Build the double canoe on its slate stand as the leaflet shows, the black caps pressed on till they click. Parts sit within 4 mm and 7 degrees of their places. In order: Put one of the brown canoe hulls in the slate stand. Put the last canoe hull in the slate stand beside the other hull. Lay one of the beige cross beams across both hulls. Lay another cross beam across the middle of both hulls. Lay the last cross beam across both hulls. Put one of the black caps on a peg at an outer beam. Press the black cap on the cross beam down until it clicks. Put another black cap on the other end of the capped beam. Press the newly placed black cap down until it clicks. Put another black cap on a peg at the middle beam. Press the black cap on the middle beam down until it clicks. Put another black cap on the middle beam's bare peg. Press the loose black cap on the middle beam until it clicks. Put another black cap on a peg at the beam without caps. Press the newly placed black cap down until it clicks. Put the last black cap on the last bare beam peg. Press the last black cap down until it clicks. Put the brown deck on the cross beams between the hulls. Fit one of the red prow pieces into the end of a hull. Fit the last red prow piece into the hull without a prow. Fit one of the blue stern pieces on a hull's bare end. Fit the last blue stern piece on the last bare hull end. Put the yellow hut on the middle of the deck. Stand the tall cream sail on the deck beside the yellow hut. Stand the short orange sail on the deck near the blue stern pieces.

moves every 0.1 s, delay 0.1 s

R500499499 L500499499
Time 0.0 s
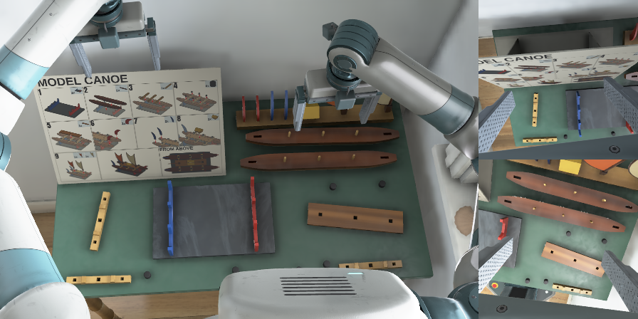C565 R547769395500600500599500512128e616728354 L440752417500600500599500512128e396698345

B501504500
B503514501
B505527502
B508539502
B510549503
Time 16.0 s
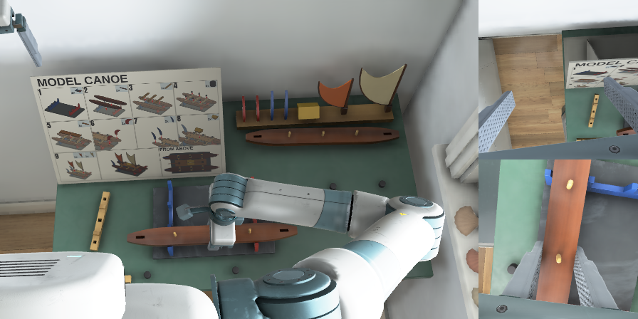C565 R484827351484599499496500600061e576747329 L379752419500600500599500514128e337698346

hold
R500499499
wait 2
R500492499
R500483499
R500470500
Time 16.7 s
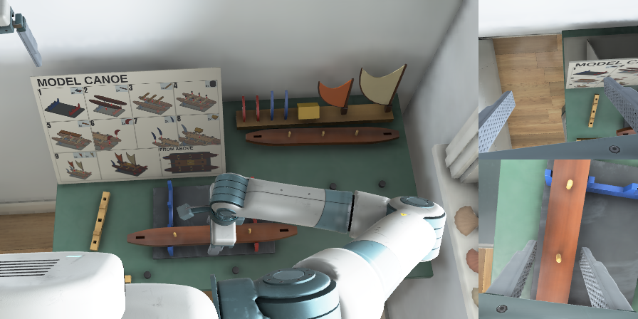C565 R484826351483599499496500600062e576746329 L379752419500600500599500514128e337698346

R502462502
R509466509
R518476516
R529489527
R538498536
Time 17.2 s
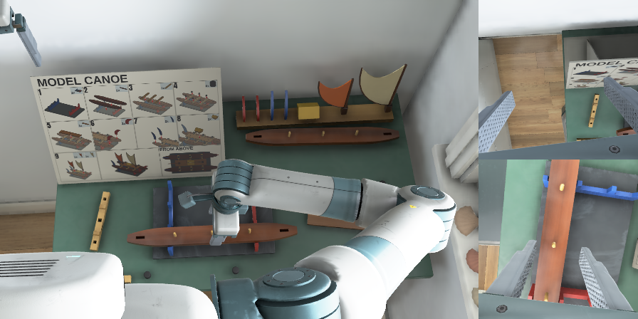C565 R487813354483599499496500600062e581739332 L379752419500600500599500514128e337698346

R543504542
R545505544500501500500
R546505544
R546505544
R545505544
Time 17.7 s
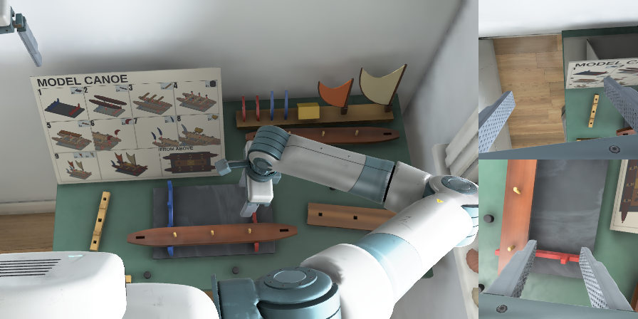C565 R506815373483599499496501600062e590729331 L379752419500600500599500514128e337698346

R545505544501501500500
R545505544
R546504544
R545504544
R545505544
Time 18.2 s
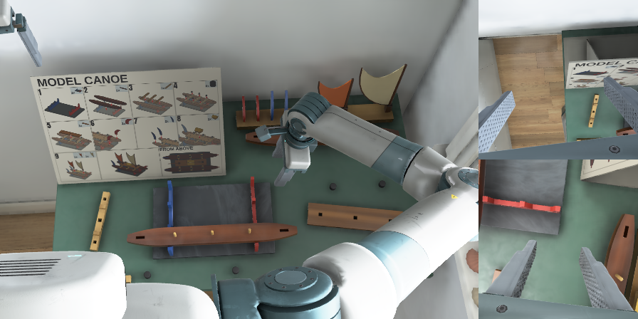C565 R527818393483598499497501600062e592724333 L379752419500600500599500514128e337698346

R545505544501501500500e492496514
R544505543
R541503540
R536503534
R527502526
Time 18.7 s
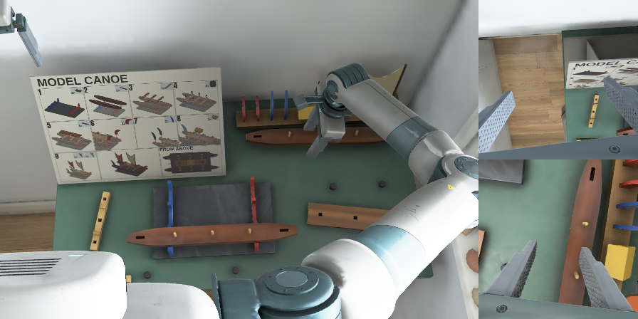C565 R548821413482598499498500600062e588723339 L379752419500600500599500514128e337698346

R518501517
R509500509
R503499503
hold
hold
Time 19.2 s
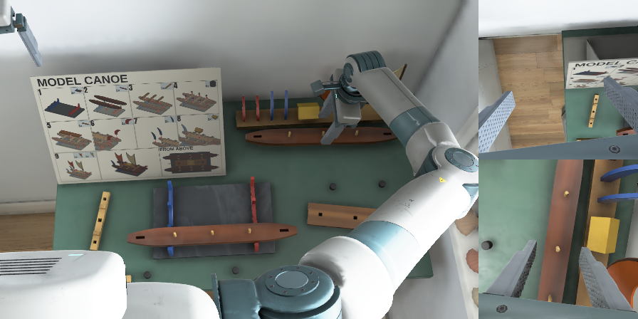C565 R552821418482598500498500600062e586724341 L379752419500600500599500514128e337698346

R500507499
R500516499
R499527498
R499532499
R499530498
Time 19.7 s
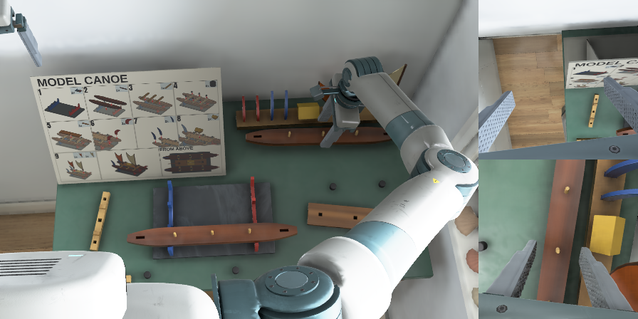C565 R552830418482598500498500600062e582728342 L379752419500600500599500514128e337698346

R500522499
R500512498
hold
hold
hold
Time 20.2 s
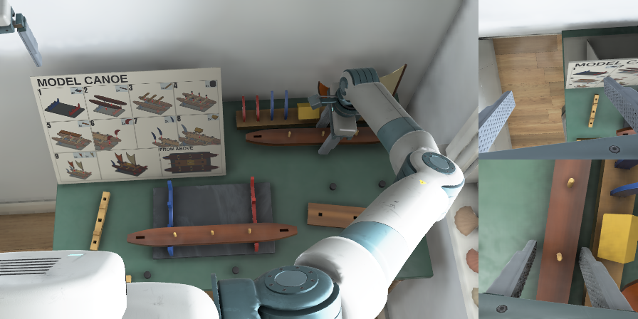C565 R553836418483598500498500600062e579731342 L379752419500600500599500514128e337698346

R499498499
hold
hold
R498497500
hold
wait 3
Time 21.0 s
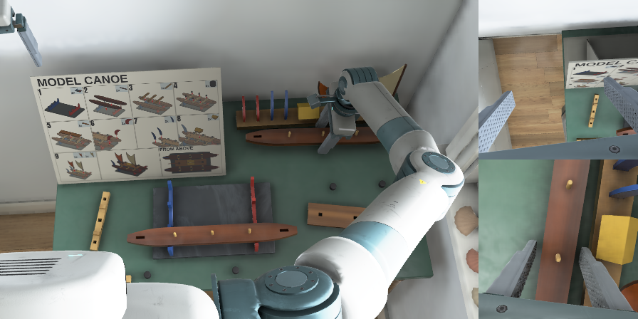C565 R552835418483598500498500600062e579731343 L379752419500600500599500514128e337698346

R500499499500500500460
R500499498500500500460
R500498498500500500460
R499498499500500500490
R499498499500500500490
R499498499500500500490
hold
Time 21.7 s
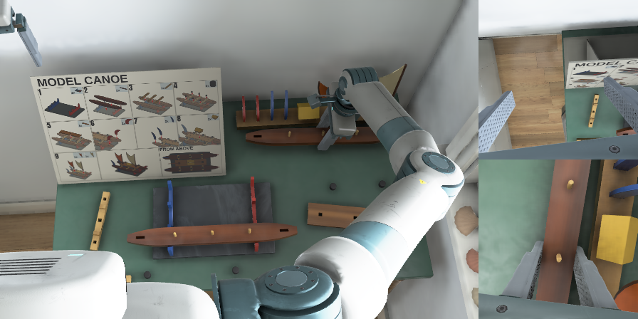C565 R552836418483598500498500600042e579731343 L379752419500600500599500514128e337698346

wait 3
R499491498
R497482495
R492474485
R486469472e527483485
R479469459e531482480
R473471452e529483479
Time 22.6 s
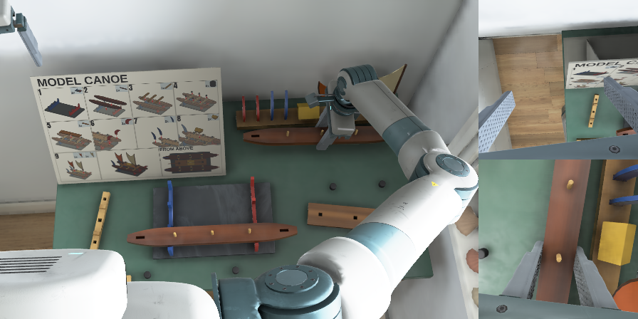C565 R549827412483599500498499600042e589725337 L379752419500600500599500514128e337698346

R467474452
R462476458499499501500
R454480466
R446486473
R441491477
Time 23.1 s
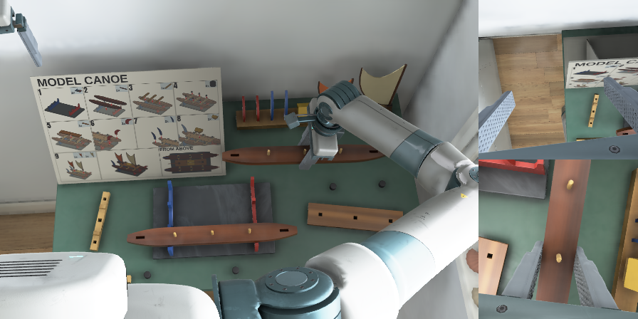C565 R533818395483599500497499600042e594722332 L379752419500600500599500514128e337698346

R438494478500499500500
R437496478500499500500
R437497478
R437498478499499501500
R439498479
